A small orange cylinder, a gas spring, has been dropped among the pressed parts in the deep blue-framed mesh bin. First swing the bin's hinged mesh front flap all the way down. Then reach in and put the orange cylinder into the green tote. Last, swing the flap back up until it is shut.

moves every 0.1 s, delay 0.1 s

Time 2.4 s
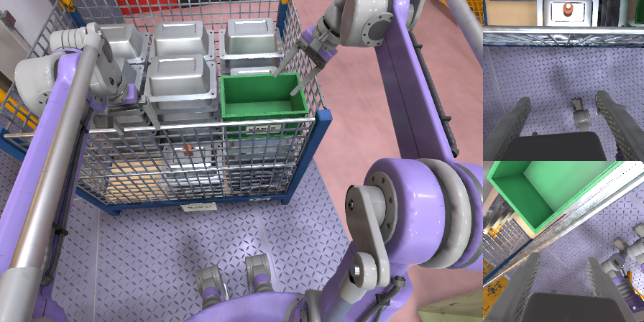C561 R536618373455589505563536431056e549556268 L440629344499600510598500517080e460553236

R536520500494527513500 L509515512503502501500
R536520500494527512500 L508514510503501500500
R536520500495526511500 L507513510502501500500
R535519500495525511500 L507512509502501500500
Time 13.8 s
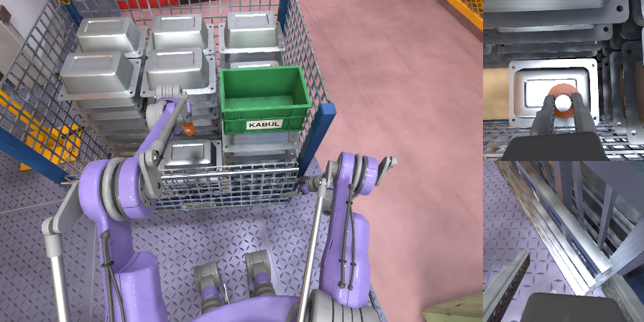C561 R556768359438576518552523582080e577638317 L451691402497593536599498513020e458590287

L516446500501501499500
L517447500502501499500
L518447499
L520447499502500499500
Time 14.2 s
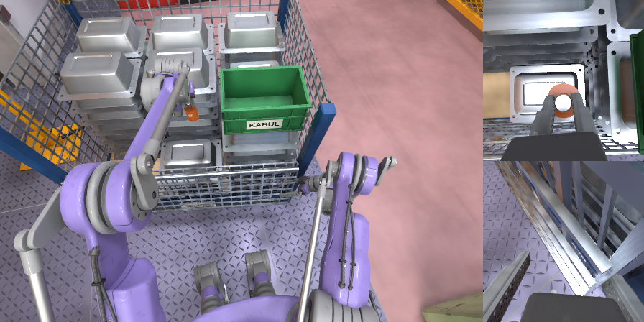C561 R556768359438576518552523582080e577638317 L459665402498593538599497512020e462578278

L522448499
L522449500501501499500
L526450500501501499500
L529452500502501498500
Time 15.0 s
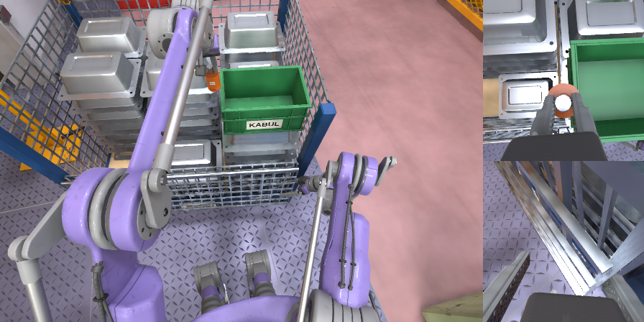C561 R556768359438576518552523582080e577638317 L484629402503592540599492510020e468574274

L522497500
L507498500
hold
hold
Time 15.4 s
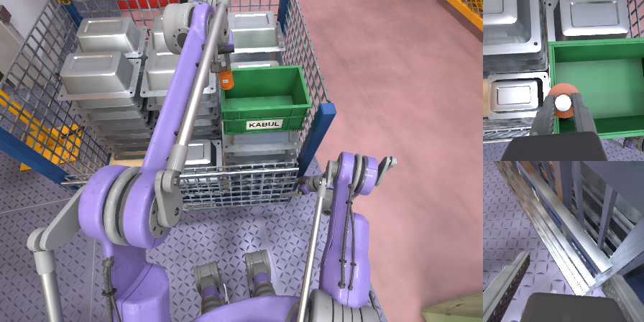C561 R556768359438577518552523582080e577638317 L492628402505592539599490509020e471576275

hold
L512506499500500499500
L524514499500501499500
L526525499499501500500
L521534498498501502500
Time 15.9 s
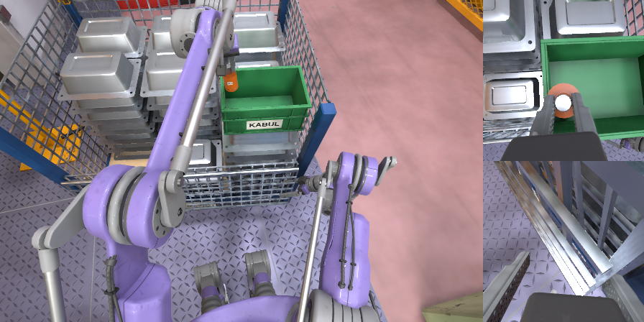C561 R556768359438577518552523582080e577638317 L497632402506592539599490509020e473576276

L514540497498501502500
L509543497498501503500
L505543497498500503500
L504541497498500503500
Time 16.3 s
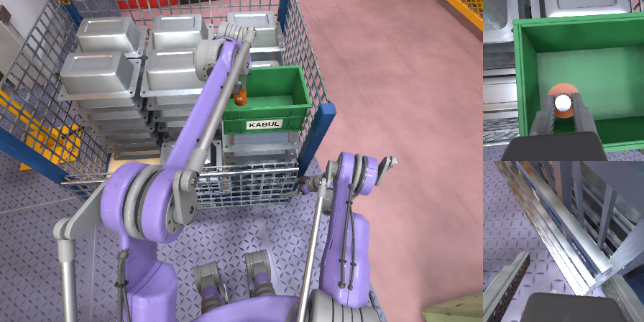C561 R556768359438577518552523582080e577638317 L503650401503593537599494508020e476579278

L503536498499501503500
L502530498499501503500
L501523498499500502500
L500518499499500501520
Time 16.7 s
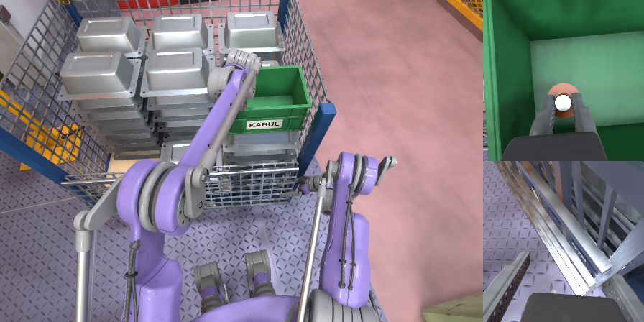C561 R556768359438577518552523582080e577638317 L505667400499594534600498507020e478583282

L500509499
hold
hold
hold
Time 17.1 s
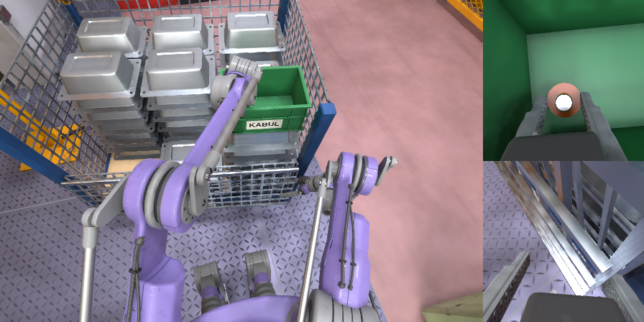C561 R556768360438576518552523582080e577638317 L505671400498594534600499507040e478585283

hold
L501488496
L501476491
L501467487
L500462485
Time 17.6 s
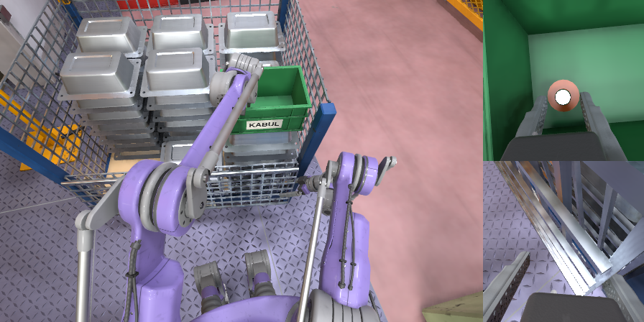C561 R556768359438576518552523582080e577638317 L505666398498594534600499507040e478582280

L498460484
L496460484
L494462485
L494466486
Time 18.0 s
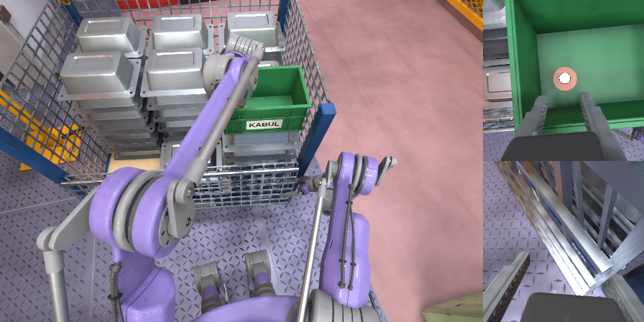C561 R556768359438576518552523582080e577638317 L504649392498594534600499507040e475573272

L494470488
L495475490
L497486495
L499496499
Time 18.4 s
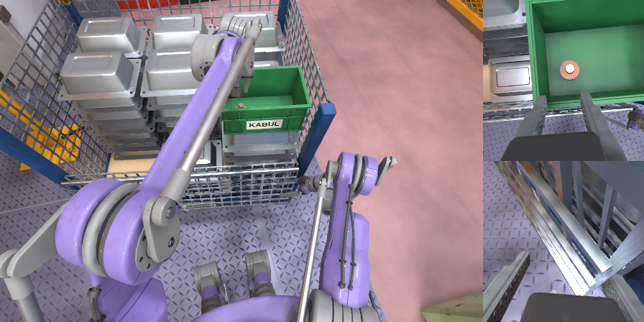C561 R556768360438576518552523582080e577638318 L502635386498594534600499507040e473567266

hold
hold
R500500490493503502500
R499499479485507505500
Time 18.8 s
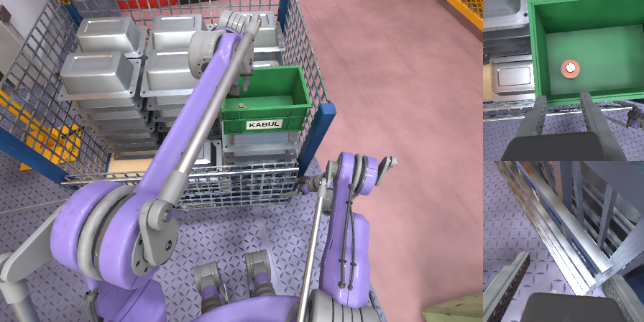C561 R556768359438576518552523582080e577638317 L502634386498594534600499507040e473567265

R499496473479510507500
R498493469476511508500
R498489469475512508500
R497485470474512508500
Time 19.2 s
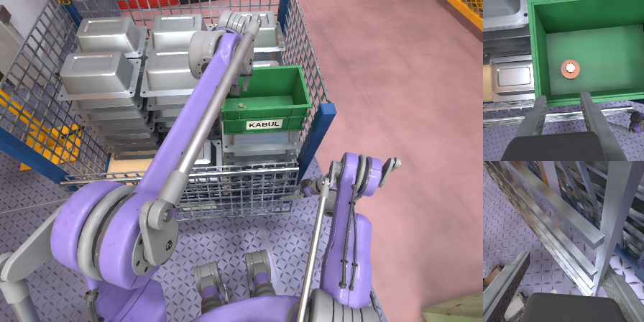C561 R557765349432573504560552562080e580637316 L502635386498594534600499507040e473567265

R498480472474512508500
R498477474474513508500
R498473476474514507500
R498469478474515506500
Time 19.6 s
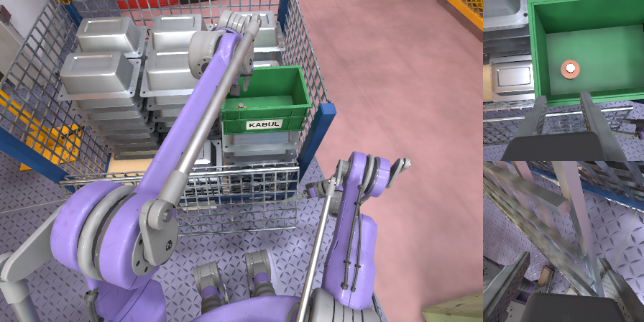C561 R557758340426567494562572532080e582634315 L502635386498594534600499507040e473567265

R498466481474516505500
R498464483474516504500
R499462487475518503500
R499460491476519502500
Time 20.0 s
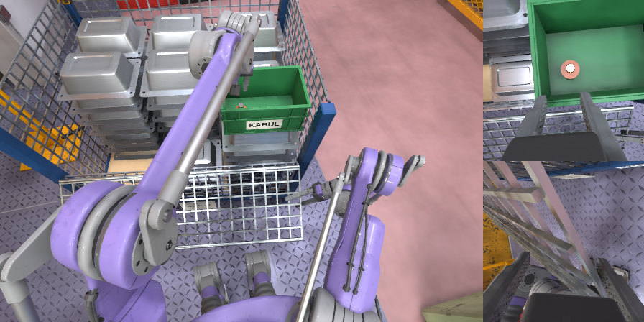C561 R558743334419558489559579486080e585624313 L501635386498594533600499507040e473567265

R499458495477520502500
R500457498478522503500
R500455503480523504500
R500454506481523504500
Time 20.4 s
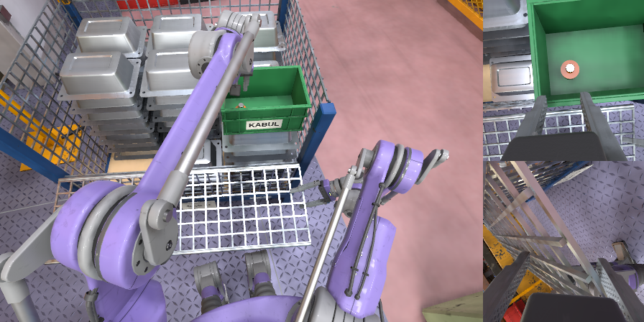C561 R560730334417555495550572451080e586614310 L501635386498594534600500507040e473567265

R500456505484521504500
R499459501486518503500
R499461497489515502500
R499459493490513501500
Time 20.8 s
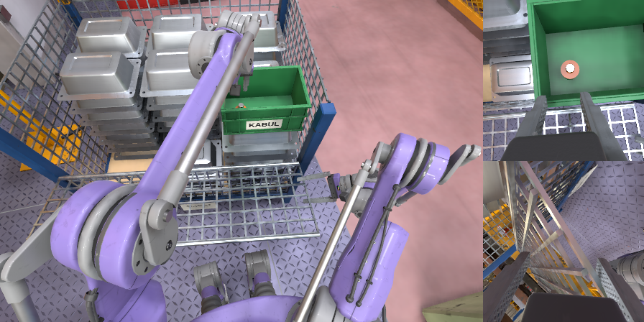C561 R562712337415552510527559424080e586597303 L501635386498594533600500507040e472567265

R499453497491514499500
R500445502491515499490
R500441509491515499500
R500442516492514498460
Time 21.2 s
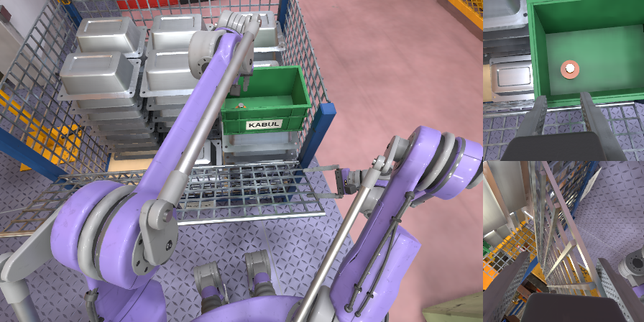C561 R563693338419555521512550414080e578577291 L501635386498594534600500507040e473567265

R499444523495513497500
R499447529498513495468 L499500499
R498451534497512495500
R497454538496511496500
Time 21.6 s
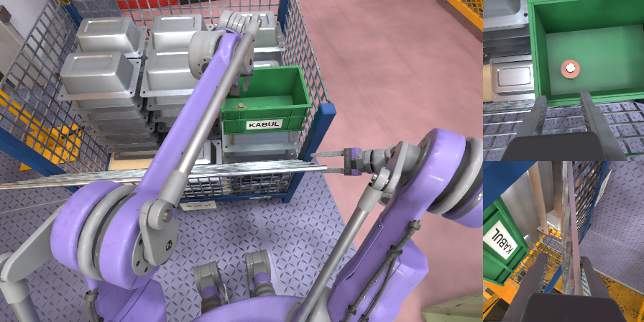C561 R563674347426560531500546411031e567564280 L501635386498594534600499507040e473567265

R493458539495510497500
R489465539493509498500
R489477537493508499500
R492489536495508499500
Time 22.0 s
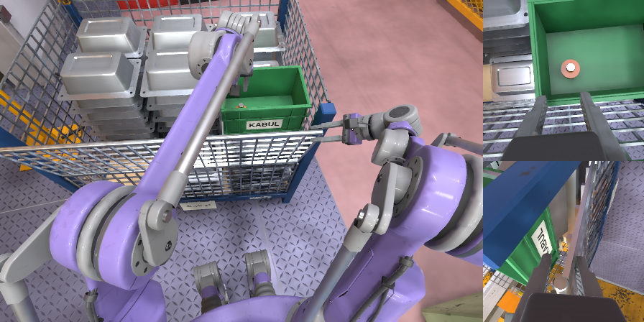C561 R561656364435568534490537408028e558558271 L501634386498594534600499507040e473567265

R496496530497507499500
R497499522498505499503
R499500510
hold
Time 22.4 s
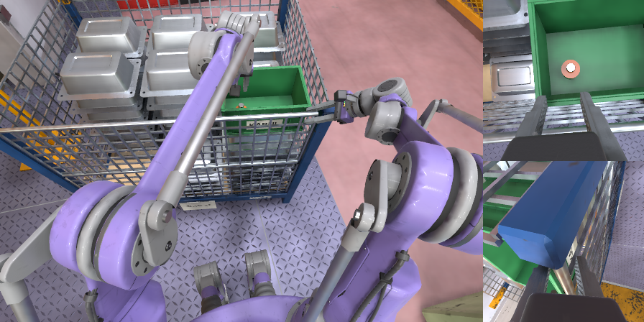C561 R558653377440572535482531407030e557559274 L501635386498594534600499507040e473567265

R500501501
R501501501500500500500
hold
hold
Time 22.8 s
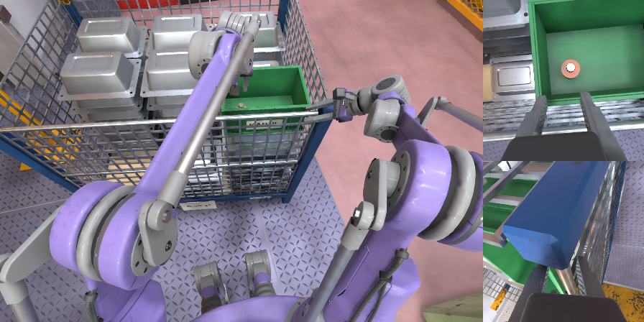C561 R558653378440572535482531407031e557560274 L501634386498594534600499507040e473567265

R500501500500500500511
hold
hold
hold
R505494497
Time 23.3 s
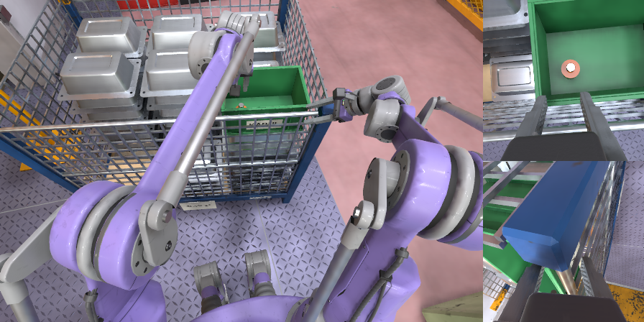C561 R558654378440572535482531407042e557560274 L501635386498594534600499507040e473567265

R513485491
R519477484
R523473479
R524472476
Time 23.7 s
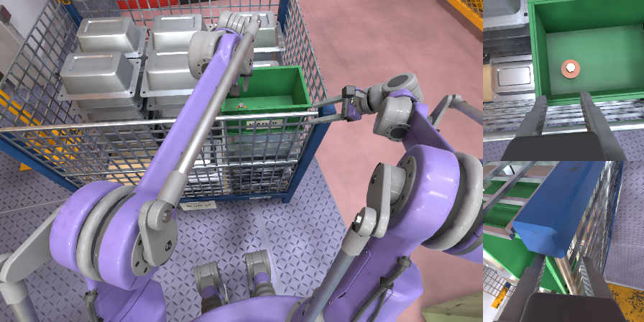C561 R563648374440572535482531407042e557558270 L501635386498594534600499507040e473567265

R523474474
R520477475
R516481477
R510487484
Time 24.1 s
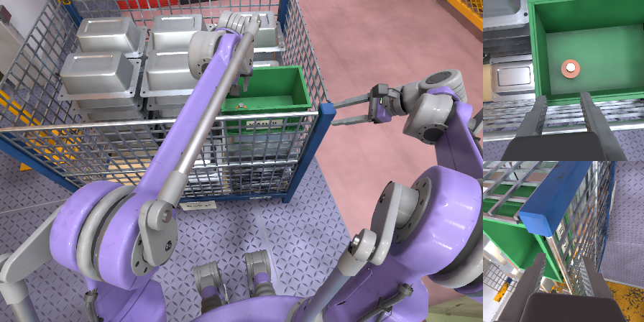C561 R573636363440572536482531407042e554554262 L501634386498594534600499507040e473567265

R504494493
hold
hold
hold
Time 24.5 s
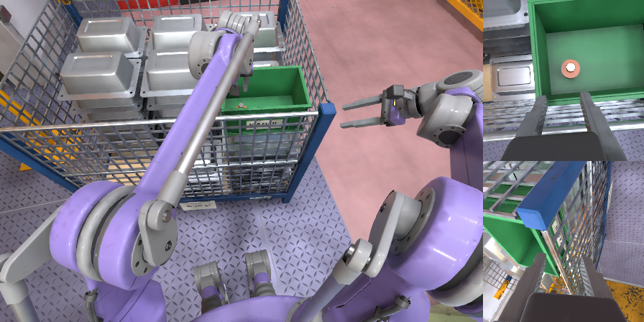C561 R576633359440572535482531407042e553554259 L501634386498594534600499507040e473567265

hold
hold
hold
hold
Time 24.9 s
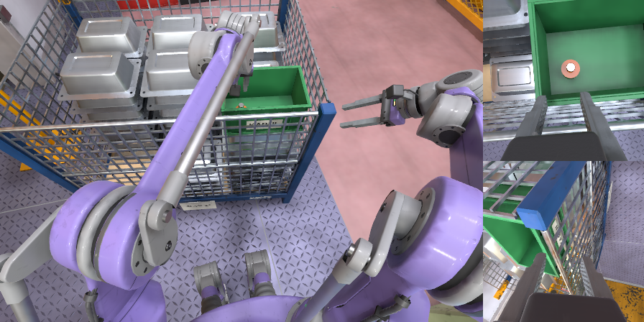C561 R576633359440572535482531407042e553554259 L501634386498594534600499507040e473567265

hold
hold
hold
hold
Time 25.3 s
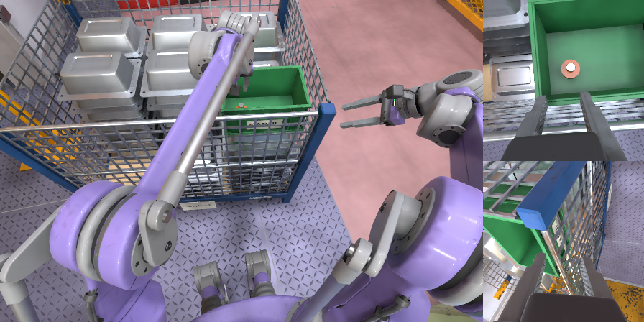C561 R576633359440572535482531407042e553554259 L501634386498594534600499507040e473567265

done
